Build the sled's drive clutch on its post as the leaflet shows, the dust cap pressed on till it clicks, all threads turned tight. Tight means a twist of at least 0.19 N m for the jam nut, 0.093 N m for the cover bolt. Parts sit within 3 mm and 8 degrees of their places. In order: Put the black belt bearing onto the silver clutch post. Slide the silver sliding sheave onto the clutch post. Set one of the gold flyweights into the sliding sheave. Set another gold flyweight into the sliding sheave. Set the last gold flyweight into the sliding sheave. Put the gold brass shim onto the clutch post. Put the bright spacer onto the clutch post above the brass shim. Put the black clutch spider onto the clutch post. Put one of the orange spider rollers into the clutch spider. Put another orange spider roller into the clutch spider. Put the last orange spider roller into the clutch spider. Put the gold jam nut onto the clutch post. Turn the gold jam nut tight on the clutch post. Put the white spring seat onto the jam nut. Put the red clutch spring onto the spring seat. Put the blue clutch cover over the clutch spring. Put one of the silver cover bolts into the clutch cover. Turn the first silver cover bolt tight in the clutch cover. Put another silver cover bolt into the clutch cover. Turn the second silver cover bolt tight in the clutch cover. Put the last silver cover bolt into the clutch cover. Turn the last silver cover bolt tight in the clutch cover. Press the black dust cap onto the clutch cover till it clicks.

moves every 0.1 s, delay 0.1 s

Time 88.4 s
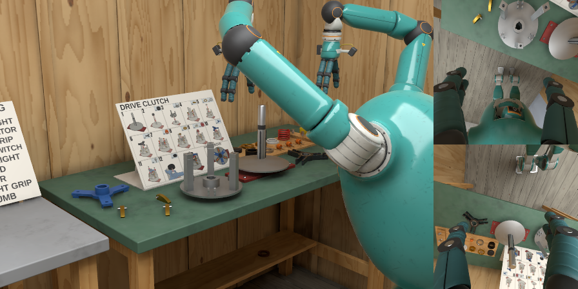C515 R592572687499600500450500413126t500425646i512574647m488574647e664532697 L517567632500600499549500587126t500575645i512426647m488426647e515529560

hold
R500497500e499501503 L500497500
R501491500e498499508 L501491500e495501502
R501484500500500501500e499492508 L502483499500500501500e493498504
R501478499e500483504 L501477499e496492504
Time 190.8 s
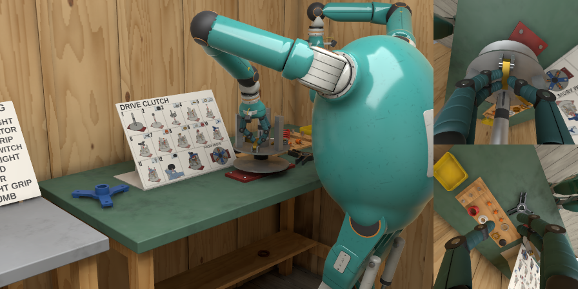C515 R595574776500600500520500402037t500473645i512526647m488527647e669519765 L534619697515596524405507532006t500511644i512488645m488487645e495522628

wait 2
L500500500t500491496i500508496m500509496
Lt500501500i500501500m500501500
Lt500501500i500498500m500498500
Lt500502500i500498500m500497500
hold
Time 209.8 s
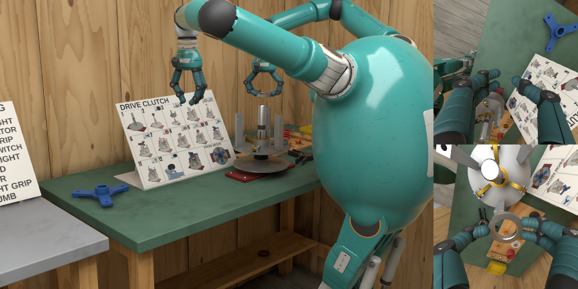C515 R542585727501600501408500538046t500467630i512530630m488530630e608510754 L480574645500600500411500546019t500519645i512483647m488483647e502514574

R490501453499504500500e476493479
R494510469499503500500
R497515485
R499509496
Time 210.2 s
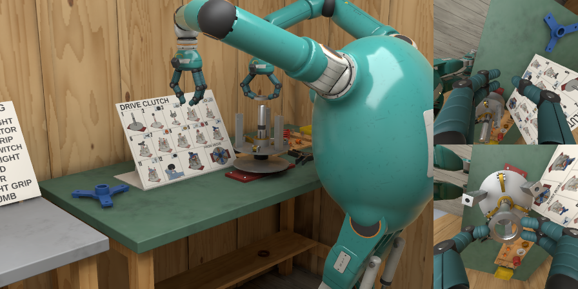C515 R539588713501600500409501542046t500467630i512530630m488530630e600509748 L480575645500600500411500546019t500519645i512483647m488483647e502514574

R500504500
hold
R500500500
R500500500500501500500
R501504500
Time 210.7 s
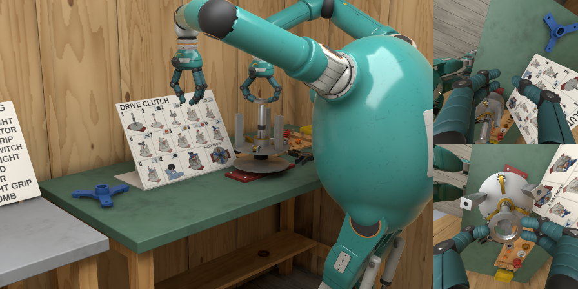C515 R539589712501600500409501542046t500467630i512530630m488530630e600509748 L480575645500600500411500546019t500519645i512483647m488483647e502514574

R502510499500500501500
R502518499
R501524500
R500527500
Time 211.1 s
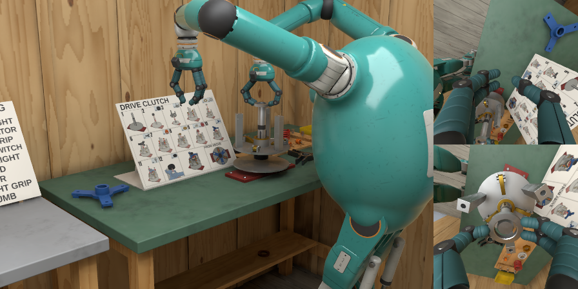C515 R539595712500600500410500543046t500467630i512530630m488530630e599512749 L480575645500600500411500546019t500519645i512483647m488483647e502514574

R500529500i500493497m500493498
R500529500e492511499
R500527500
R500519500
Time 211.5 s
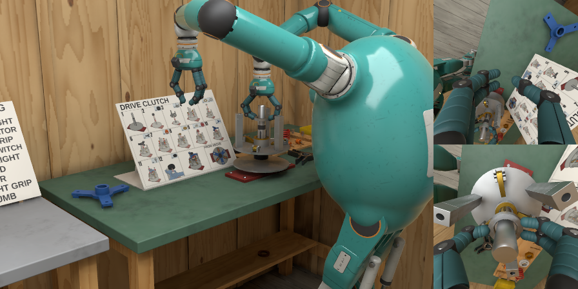C515 R539608712500600500410500543046t500467630i512530630m488530630e595518749 L480574645500600500411500546019t500519645i512483647m488483647e502514574

R500514500t500506499i500495499m500495499
R500507500501500500500t500502500i500498500m500498500
Rt500499501i500501500m500501500
Rt500498502i500502500m500502501
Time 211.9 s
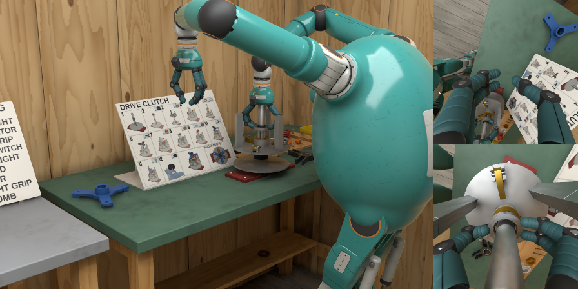C515 R539613712500600501410500543047t500466631i512530630m488530630e594520749 L480575645500600500411500546019t500519645i512483647m488483647e502514574

Rt500498504i500503503m500503503
Ri500504504m500504504
Rt500499501i500504504m500503504
Rm500502502
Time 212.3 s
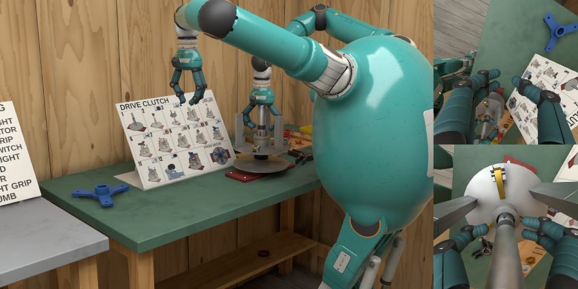C515 R539613712500600501410500543054t500464635i512534634m488535634e594520749 L480575645500600500411500546019t500519645i512483647m488483647e502514574

hold
hold
hold
R500492500
R500481500
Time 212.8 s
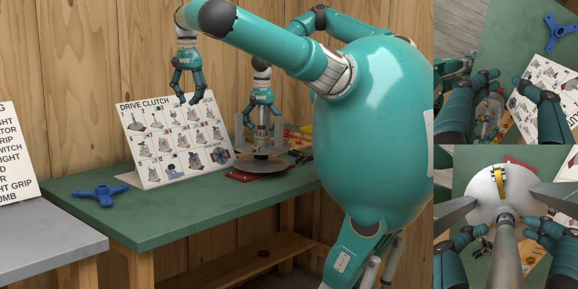C515 R539612712500600501410500543054t500464634i512535635m488535635e594519749 L480575645500600500411500546019t500519645i512483647m488483647e502514574

R500468500
R500459500
R500455500e512478497
R500457500e511479496
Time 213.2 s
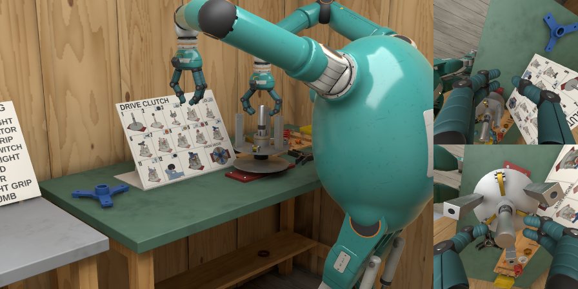C515 R539595712500600501410500543054t500464634i512535635m488535635e599511748 L480575645500600500411500546019t500519645i512483647m488483647e502514574

R500467500e508485496
R500479500e505491498
R500490500e502495498
R500498500
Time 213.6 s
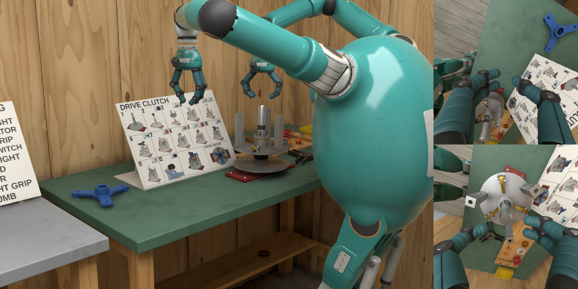C515 R539585712500600501410500543054t500464634i512535635m488535635e602507747 L480575645500600500411500546019t500519645i512483647m488483647e502514574

hold
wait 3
Rt500498502i500502502m500502502
Rt500489508i500510508m500511508
Rt500476512i500524512m500524512
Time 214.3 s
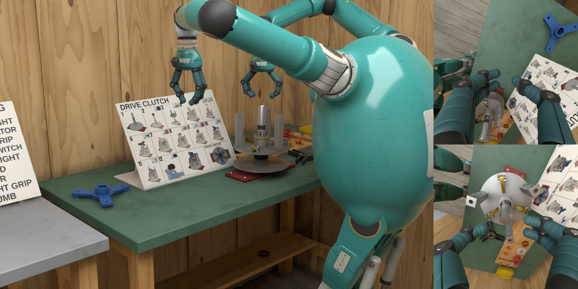C515 R539584712500600501410500543060t500461637i512538637m488538637e602507747 L480575645500600500411500546019t500519645i512483647m488483647e502514574

Rt500469509i500528510m500528510
Rt500475505i500525505m500524505
hold
Rt500492499i500509499m500509499
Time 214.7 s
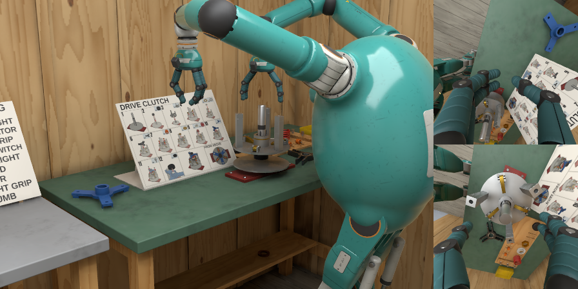C515 R539584712500600501410500543123t500429646i512569647m488569647e602507747 L480575645500600500411500546019t500519645i512483647m488483647e502514574

hold
Rt500497499
Rm500502500
R500502503t500508500i500493500m500493500
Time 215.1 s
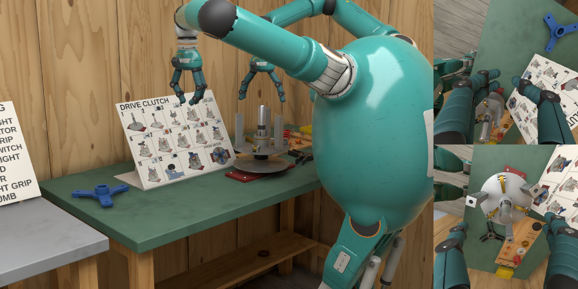C515 R539584712500600501410500543126t500425645i512573646m488574646e602507747 L480575645500600500411500546019t500519645i512483647m488483647e502514574

R499506512500498500500t500513500i500487500m500487500
R499513523499495500500t500512500i500487500
R502521536499493500500t500509500i500488500m500489500
R506529545500491500500t500506500i500488500m500489500
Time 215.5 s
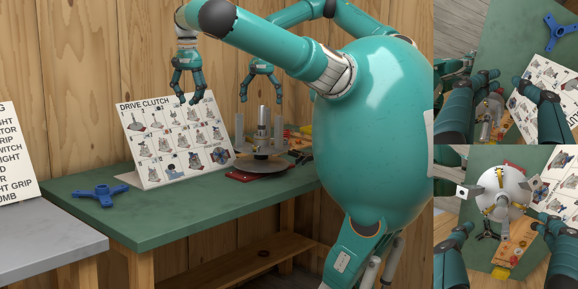C515 R539590722500600500407500537104t500439646i512559646m488560647e604512752 L480575645500600500411500546019t500519645i512483647m488483647e502514574

R512534548500490500500t500506500i500488500m500488500e518520522
R518537546500489500500t500506500i500488500m500489500e522520522
R525539542500489500500t500507500i500495500m500489500e525521522
R531541536500489500500t500507500i500495500m500495500e528520521
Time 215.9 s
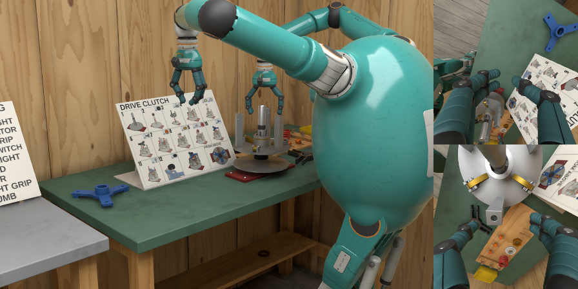C515 R547606742501600500402501521084t500446646i512546647m488547647e613521762 L480575645500600500411500546019t500519645i512483647m488483647e502514574

R537540529500489501500t500508500i500496500m500495500e531518519
R543540522500489501500t500509500i500496500e534516516
R547538515500490500500t500500499i500497500m500496500e534514513
R549536508500490500500t500498500m500499500e534512511
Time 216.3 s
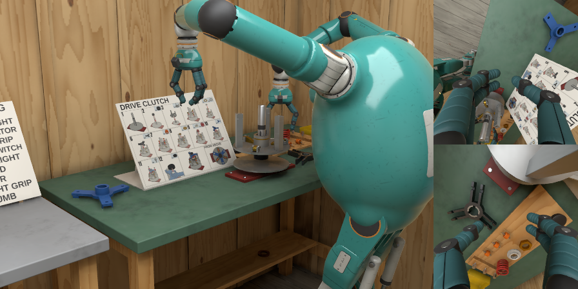C515 R565624753500600500400500505071t500454646i512543647m488542647e628528770 L480574645500600501411500546019t500519645i512483647m488483647e502513574

R548533501500490500500t500502500
R542526497500491500500t500502500i500498500m500498500
R530517495500494500500t500508500i500494500m500494500
R519510496499497500500t500503500i500500501m500501500
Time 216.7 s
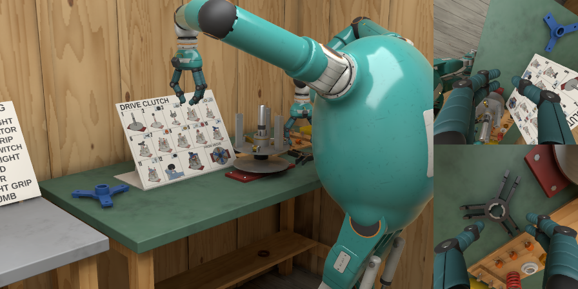C515 R583636752499600500400499492068t500455646i512541647m488540647e640533773 L480574645500600500411500546019t500519645i512483647m488483647e502514574

R508504498i500501500m500502500
R502501499500500499500i500503500
hold
hold
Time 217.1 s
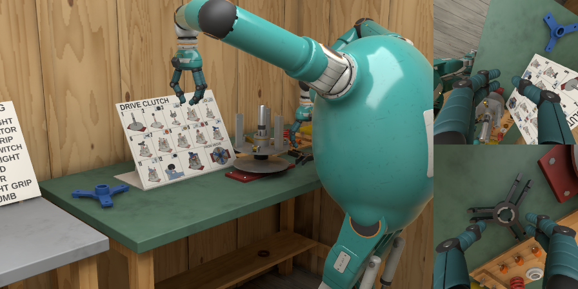C515 R585637752500600500400500491067t500457646i512542647m488542647e641533773 L480575645500600500411500546019t500519645i512483647m488483647e502514574

R500505500t500501500i500499500m500499500
R500512500i500499500m500499500
R500519499t500505500i500496500m500496500
R500522499t500502500i500498500m500498500
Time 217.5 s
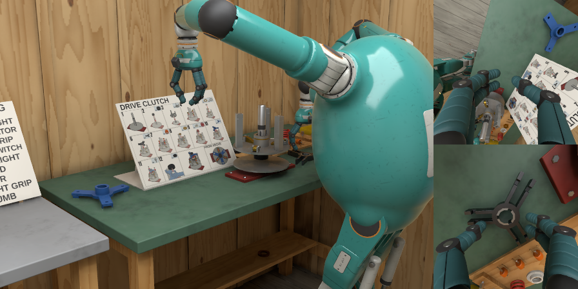C515 R585641751500600500400500491065t500458646i512541647m488541647e639536773 L480575645500600500411500546019t500519645i512483647m488483647e502514574

R500518500t500506499i500495499m500495499e491509500
R500513500t500499500i500500499m500500499
R499506500i500501500m500501500
hold
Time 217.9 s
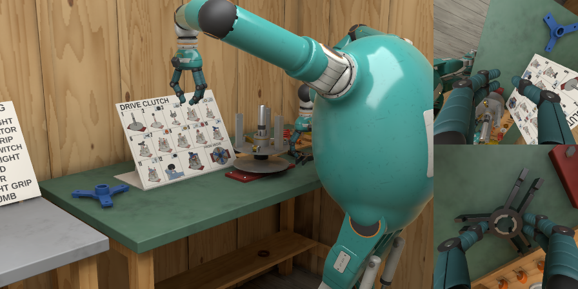C515 R585647751500600500400500491061t500461645i512538646m488538646e637539773 L480575645500600500411500546019t500519645i512483647m488483647e502514574

Rt500498500
Rt500504500i500496500m500496500
Rt500505500i500490500m500490500
Ri500494500m500494500
Rt500505500i500495500m500495500
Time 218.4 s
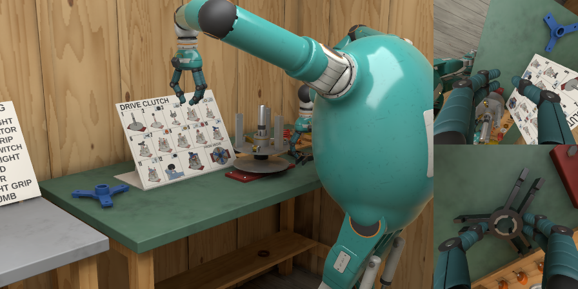C515 R585647751500600500400500491054t500463646i512534647m488534647e637539773 L480575645500600500411500546019t500519645i512483647m488483647e502514574

hold
Rt500514497i500490498m500490498
Rt500523494i500483496m500483496
Rt500526492i500481495m500480495
Rt500526492i500480495m500479495
Rt500526492
Ri500480495
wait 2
R500491500
R500480500
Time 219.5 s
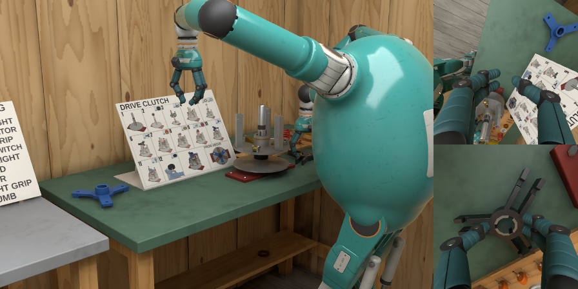C515 R585647751500600500400500491049t500466645i512532646m488532646e637539773 L480575645500600500411500546019t500519645i512483647m488483647e502514574

R498465499501500500500
R497453497
R494446494500499500500e510470493
R490444491
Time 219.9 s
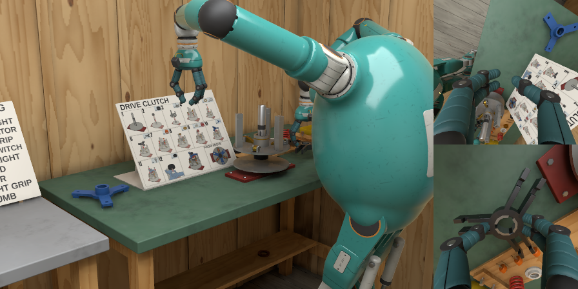C515 R584631751500600501400500491049t500466645i512532646m488532646e643528772 L480574645500600500411500546019t500519645i512483647m488483647e502514574

R486444488500498499500
R482447485499497499500
R477450482
R474453479500498500500e478477488
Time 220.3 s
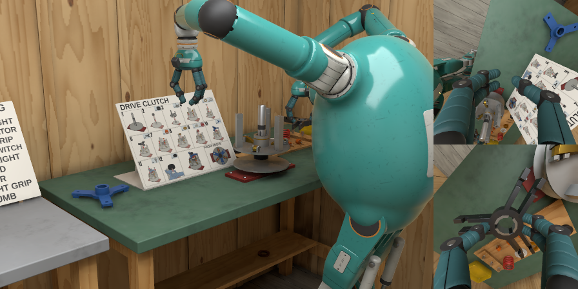C515 R578607745500600500401500488049t500466645i512532646m488532646e641518768 L480575645500600500411500546019t500519645i512483647m488483647e502514574

R471457475500498500500e472477486
R467460473500498500500e468480485
R464465471500498500500e464483483
R462469469500498500500e461486481
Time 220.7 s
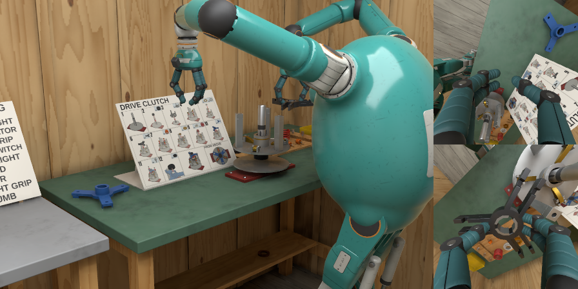C515 R564589734500600500401500485049t500466645i512532646m488532646e627509762 L480575645500600500411500546019t500519645i512483647m488483647e502514574

R460473467500498500500e458489478
R460480466500498500500e457493476
R462490468500498500500e460497477
R468501473499498500500e465502480
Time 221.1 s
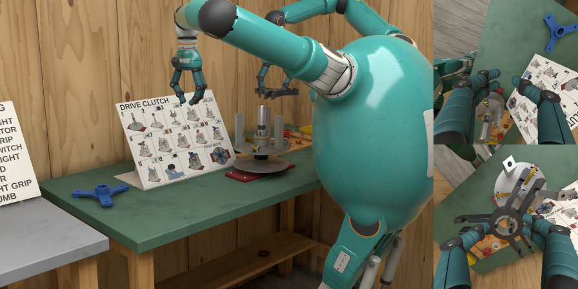C515 R547578719501600500402501481049t500466645i512532646m488532646e609505751 L480574645500600500411500546019t500519645i512483647m488483647e502513574

R480510483
R490511493500499501500
R498508498
hold
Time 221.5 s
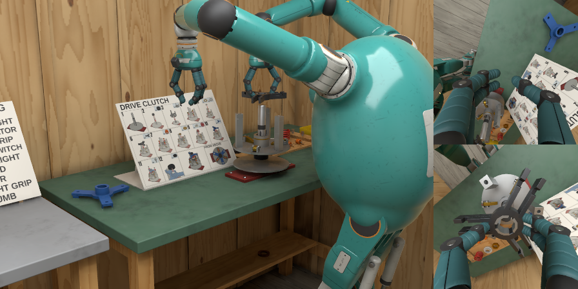C515 R539583712501600499402501480049t500466645i512532646m488532646e602508748 L480575645500600500411500546019t500519645i512483647m488483647e502514574

hold
hold
R501504501500500502500
R502511501
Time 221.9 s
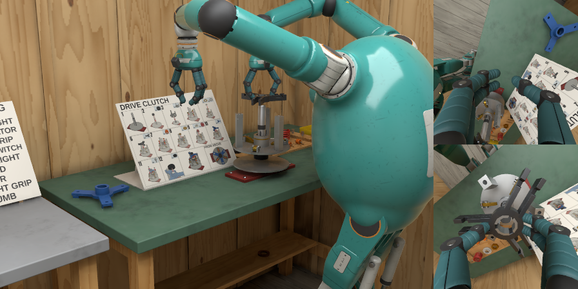C515 R539583712500600499402500480049t500466645i512532646m488532646e602508749 L480575645500600500411500546019t500519645i512483647m488483647e502514574

R501518501499501501500
R500523500
R500527500e493510501
R500528500e493510500
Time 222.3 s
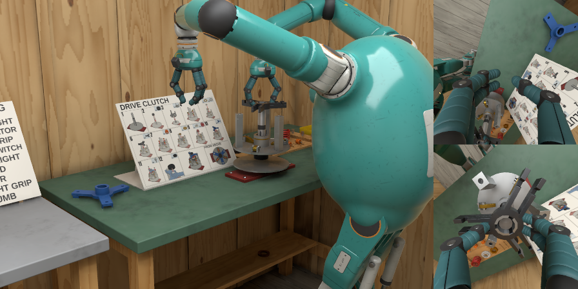C515 R539592713499600498402499480049t500466645i512532646m488532646e601512750 L480575645500600500411500546019t500519645i512483647m488483647e502514574

R500527499e493512501
R500526500e493512501
R500523500
R500516500
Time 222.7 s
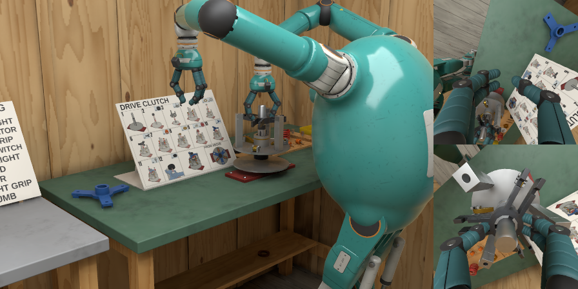C515 R539605713499600498402499480049t500466645i512532646m488532646e597518751 L480575645500600500411500546019t500519645i512483647m488483647e502514574

R500511500
R500510499
R500509500
R500509500t500520495i500485497m500485497
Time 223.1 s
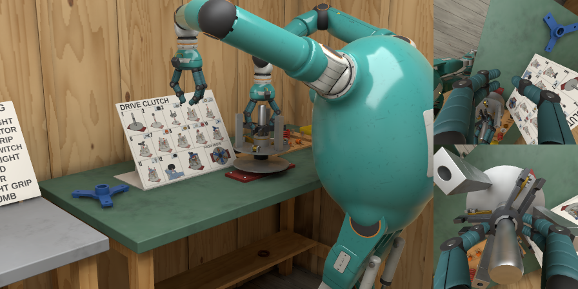C515 R539611713499600499402499480049t500466645i512532646m488532646e596521751 L480575645500600500411500546019t500519645i512483647m488483647e502514574

R500505500t500507499i500495499m500495499
Rt500499500i500501500m500501500
Rt500498500i500502500m500502500
R500499500t500497500i500503500m500503500
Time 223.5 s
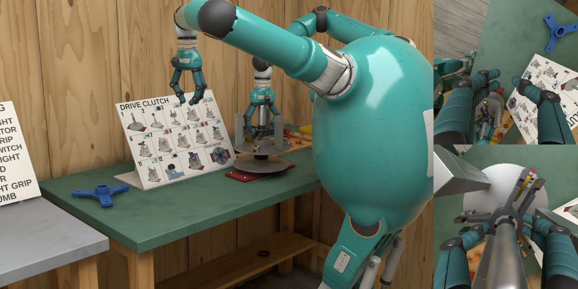C515 R539613713499600499402499480052t500464645i512533646m488533647e596522751 L480575645500600500411500546019t500519645i512483647m488483647e502514574

Rt500497500i500504500m500504500
Rt500497500i500503500m500503500
Rt500497500
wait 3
R500490500
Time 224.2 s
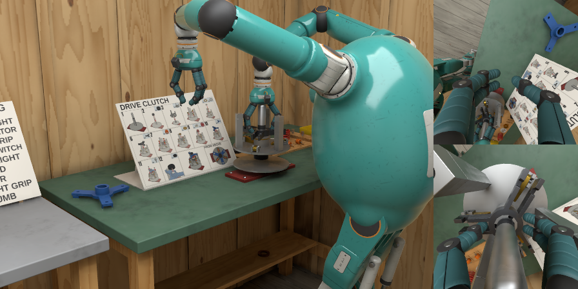C515 R539613713499600498402499480060t500460645i512537646m488537647e596522751 L480575645500600500411500546019t500519645i512483647m488483647e502514574

R500477500t500504500i500496500m500496500
R498461503t500512500i500488500m500488500e510479498
R495451508501499500500t500512500e512477497
R489452520501498500500t500508500i500498500m500498500e512483500
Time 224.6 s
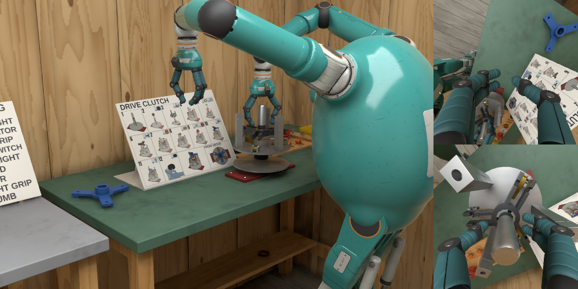C515 R539600714499600499402498480048t500466645i512531647m488531647e600514751 L480575645500600500411500546019t500519645i512483647m488483647e502514574

R485464533500497500500t500507499i500495499m500495499e509493502
R484485546500497499500t500503500i500497500m500497500e505506507
R485502554500496500500t500507498i500494499m500493499e503514510
R493523556500496499500t500515495i500488497m500487497
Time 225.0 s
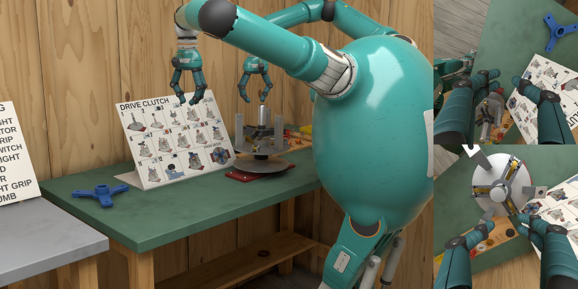C515 R532588730499600499403499476035t500474645i512526646m488526646e603515753 L480575645500600500411500546019t500519645i512483647m488483647e502514574

R501530554501496500500t500503500i500498500m500498500
R509537549501496500500t500496502i500502501m500503501
R515540546501497500500
R521542542500497500500m500504501e518520516
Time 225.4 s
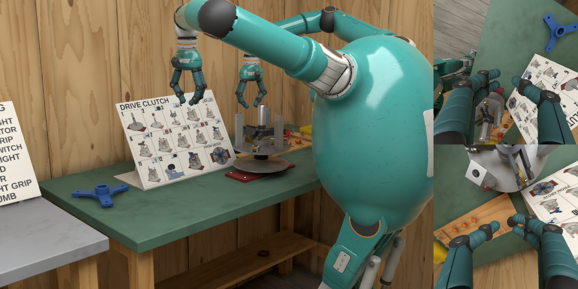C515 R534602753500600499405500470027t500478645i512522646m488522646e607527761 L480575645500600500411500546019t500519645i512483647m488483647e502514574

R526543538500496501500
R532543534501496501500
R536542530501496500500
R537539526500496500500e526515513
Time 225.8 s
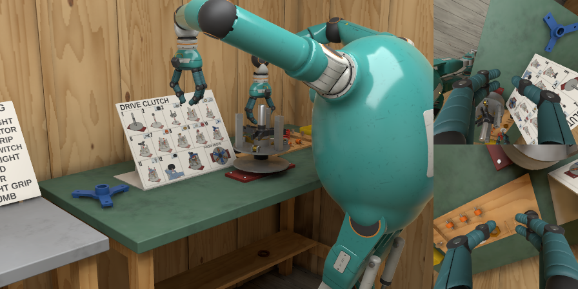C515 R547621770499600500406500465033t500474646i512524646m488524647e617536768 L480575645500600500411500546019t500519645i512483647m488483647e502514574

R536534521500497500500e524511510
R529524514501498500500
R520515508
R510508503500499500500
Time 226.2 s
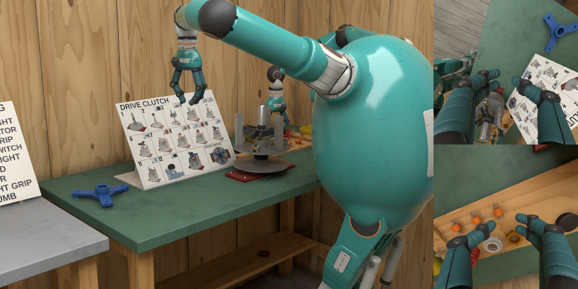C515 R560634778499600501408500461033t500474646i512524646m488524647e626539771 L480574645500600500411500546019t500519645i512483647m488483647e502514574

hold
hold
hold
hold
R500505501500501499500t500501500i500499500m500499500
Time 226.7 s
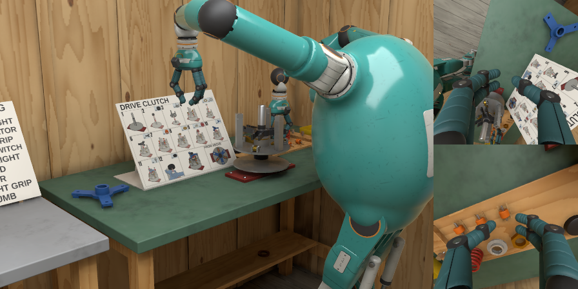C515 R562635778499600500408500460033t500474646i512524646m488524647e627540772 L480575645500600500411500546019t500519645i512483647m488483647e502514574

R501511502500502499500i500501500m500499500
R501517502t500505499i500497499m500497499
R501519501500502500500t500502500i500498500m500498500
R500516501t500505498i500496499m500496499
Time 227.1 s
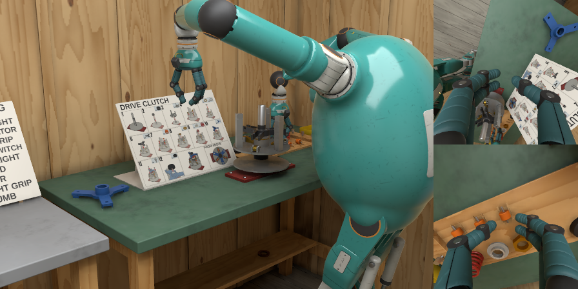C515 R562641779501600500407501462029t500477645i512523646m488523646e625544772 L480575645500600500411500546019t500519645i512483647m488483647e502514574

R500511500t500499500i500499500m500500501
R500506500
Rt500498501i500501501
hold
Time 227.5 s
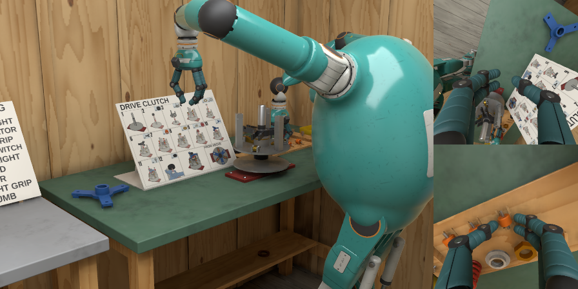C515 R562645779500600500407501463027t500477645i512521646m488522647e624546771 L480575645500600500411500546019t500519645i512483647m488483647e502514574

Rt500503501i500497501m500495500
Rt500504500i500495500m500494499
Rt500505500i500495500m500494500
Rt500505500i500494500m500499500
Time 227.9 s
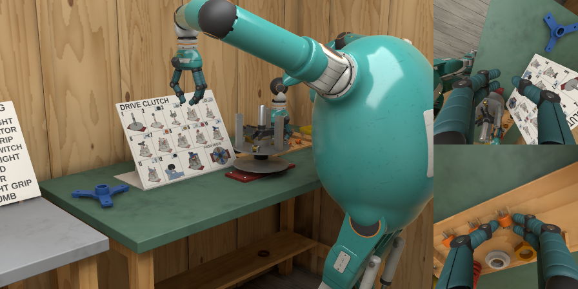C515 R562645779500600500407500463021t500480646i512518647m488519647e624546771 L480575645500600500411500546019t500519645i512483647m488483647e502514574

Rt500502499i500499499m500498499
Rt500505498i500496499m500494498
Rt500510495i500492496m500489496
Rt500513494i500489496m500487495
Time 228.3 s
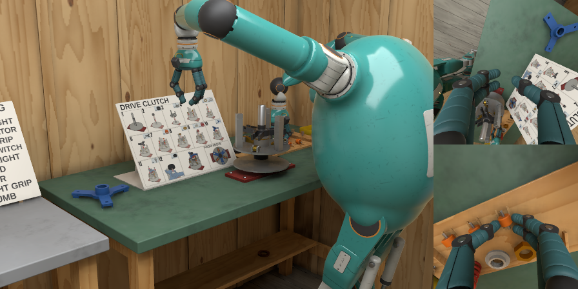C515 R562645779500600500407500463017t500484644i512517646m488519647e624546771 L480575645500600500411500546019t500519645i512483647m488483647e502514574

Rt500511496m500487495
Ri500487495m500487495
hold
Rt500509497i500489496m500493498
